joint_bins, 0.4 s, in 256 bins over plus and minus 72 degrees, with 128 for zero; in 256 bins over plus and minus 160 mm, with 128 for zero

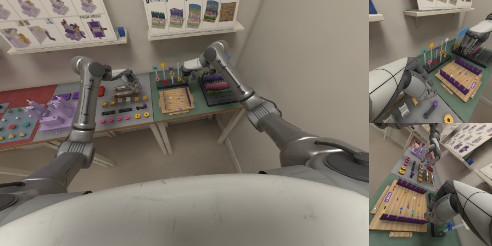R joints 42 26 -24 96 66 -78 -30, 683 -81 125, 9 13 -99, 27 95 15, 3, tips 16 36 134, 17 65 135, 7 47 80, -11 44 71. L joints 30 27 -6 106 58 -90 26, 641 188 138, -25 -47 -85, -94 33 9, 3, tips 16 -36 135, 17 -64 135, 7 -47 81, -11 -44 72. Torso joints 758. Base. Camera 123 -7 620, 50 -5 -86, -11 -99 0

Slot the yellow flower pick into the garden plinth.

127 121 125 131 95 135 157 8 128 128 128 128 128 128 128 128 128 128 128 128 128 128 128 128 128 128 128 9 128 128 128 128 128 128 128 128 128 128 128 128 128 128 128 128
